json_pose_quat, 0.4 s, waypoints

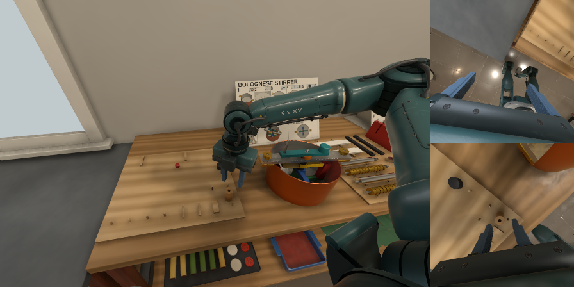R 397 -221 98, -1 -1 -100, -79 -62 1, 41. L 291 248 310, 0 0 -100, 0 -100 0, 110. Base. Head -24 36. Camera 109 -35 479, 74 -33 -59, -41 -91 0
{"right": {"position": [0.397, -0.221, 0.098], "rotation": [0.006, 0.900, -0.437, 0.000], "gripper": 0.041}, "left": {"position": [0.291, 0.248, 0.310], "rotation": [0.000, -1.000, 0.000, 0.000], "gripper": 0.110}, "base": [0.000, 0.000, 0.000], "head": [-0.419, 0.630]}

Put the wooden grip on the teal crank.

{"right": {"position": [0.398, -0.212, 0.078], "rotation": [0.006, 0.905, -0.425, 0.000]}, "head": [-0.421, 0.630]}
